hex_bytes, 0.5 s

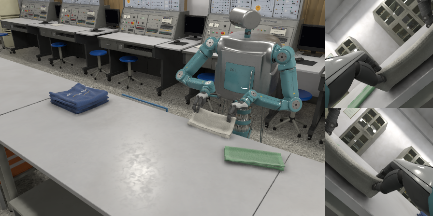R 207 720 1503, -34 77 -54, -41 -64 -65, 2, tips 15 34 125, 21 51 126, 3 51 127. L 374 719 1377, -43 77 -48, 51 64 57, 3, tips 16 -33 125, 21 -51 126, 9 -51 126. Base. Camera 1598, 0 42 91, 100 0 0

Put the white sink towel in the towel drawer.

7F99876CCBB88027EEFFF7FC80D7FE80080080080080080080067B6CD4488007F4FFF800800800800800800800800800800800800
